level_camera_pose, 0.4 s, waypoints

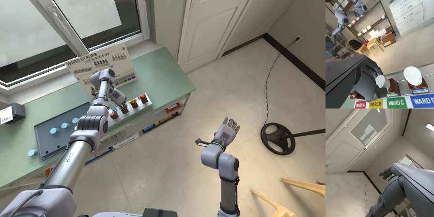R 326 671 143, 42 85 33, 49 -52 70, 96, tips 15 -12 123, 26 105 124, 5 106 125, -16 106 122, -40 102 103. L -284 783 325, -1 100 0, -77 0 64, 30, tips 15 -24 124, 23 -70 125, 5 -69 125, -12 -42 56, -28 -39 51. Base. Camera 916, 0 93 36, 100 0 0
R581668286542585533549448570096t500500500i500500500m500500500r500500500l500500500 L429696331499600500423500564030t500500500i500500500m500500500r500500500l500500500 B500500500

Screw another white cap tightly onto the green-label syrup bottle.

L429696331500600500400500493038t500503500i500496500m500496500r500501502l500501502
